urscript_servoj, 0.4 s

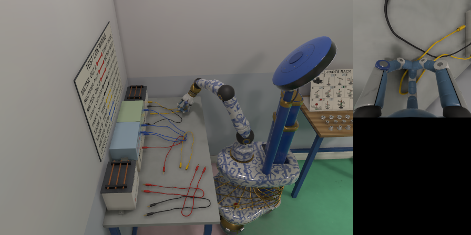R joints 3 22 -58 103 55 63 -32, 458 -300 19, 51 8 -86, 56 -78 26, 0, tips 0 -6 135, 5 4 134, -7 5 135. Torso joints 288. Base. Camera 474 1165 1134, 1 -78 -63, -100 1 -3
servoj([0.0578, 0.3814, -1.0118, 1.8015, 0.9527, 1.1008, -0.5639])
rq_move(255)
set_thumb([0.000, -0.006, 0.135])
set_index([0.005, 0.004, 0.134])
set_middle([-0.007, 0.005, 0.135])
set_torso([0.288])
set_base([0.000, 0.000, 0.0000])

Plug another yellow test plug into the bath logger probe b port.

servoj([0.0900, 0.3951, -1.0066, 1.7866, 0.9598, 1.1181, -0.5825])
rq_move(244)
set_thumb([0.000, -0.015, 0.132])
set_index([0.012, 0.007, 0.131])
set_middle([-0.012, 0.007, 0.131])
set_base([0.000, 0.000, 0.0002])
